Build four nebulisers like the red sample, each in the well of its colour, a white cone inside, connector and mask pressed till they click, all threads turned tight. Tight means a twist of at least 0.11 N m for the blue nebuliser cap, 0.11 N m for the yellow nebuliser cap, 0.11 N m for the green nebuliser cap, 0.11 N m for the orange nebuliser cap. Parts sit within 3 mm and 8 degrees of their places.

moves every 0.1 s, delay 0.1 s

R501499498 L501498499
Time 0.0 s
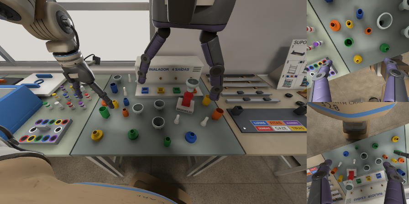C546 R511531290500600500406500535126t500426646i500574647e550482245 L444569317500600500594500465126t500575646i500426647e397489288 E521545

R501497498 L501497498
R501493498e500497504 L500493498e502490496
R501487498e499490504 L500486498e504480493
R500481498e499484502 L501480498e505473493
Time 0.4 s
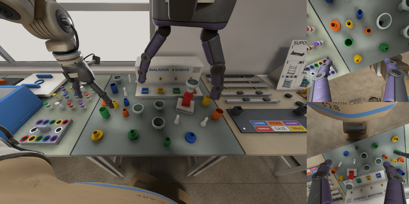C546 R511531291500600500406500535126t500426646i500574647e550483246 L444569317500600500594500465126t500575646i500426647e398487286 E521545

R500477498e500482501 L501476498e505473493
R501474498e501481501 L500473499e505473493
R501475498e500481500 L501474499e504474494
R501478498e499481499 L501478499e503476496
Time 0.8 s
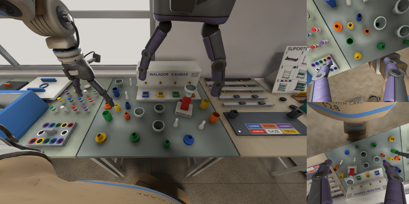C546 R511529292500600500406500535126t500426646i500574647e551483246 L445567318500600500594500465126t500575646i500426647e401484284 E521545

R501481498e498481500 L500481499e502479499
R501479499e499481500 L500479499e502478499
R501478499e499481501 L501478498e503477498
R501480498e499481501 L501479498e503478498
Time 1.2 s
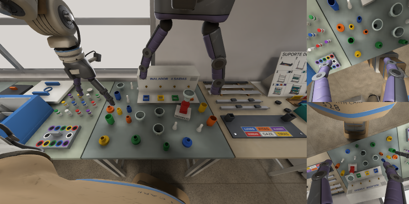C546 R512529293500600500406500535126t500426646i500574647e551482246 L445567319500600500594500465126t500575646i500426647e402483284 E521545

R501480498e498481500 L501480498e502478499
R501479498e498480500 L501479499e502478499
R501480498e499481501 L500479499e502478499
R501479498e499481501 L500478499e503478498
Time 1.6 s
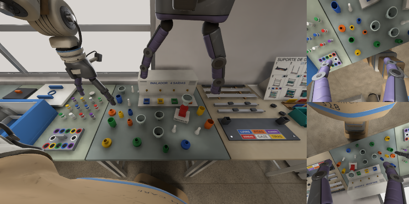C546 R512530293500600500406500535126t500426646i500574647e551482246 L445567320500600500594500465126t500575646i500426647e403482283 E521545

R500479498e499481500 L501478498e503478498
R501478498e499481500 L501478498e503477498
R501480499e499481501 L501479498e503478499
R501481499e499481501 L501481499e503478500
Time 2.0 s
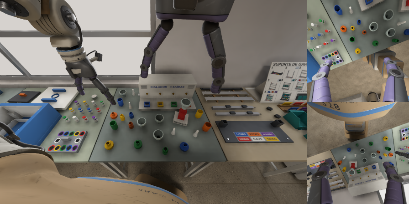C546 R512530294500600500406500535126t500426646i500574647e551482246 L445567320500600500594500465126t500575646i500426647e404481283 E521545

R501486498e497481500 L501485499e503480502
R501491498e498487501 L500490498e502486502
Le502494501
hold
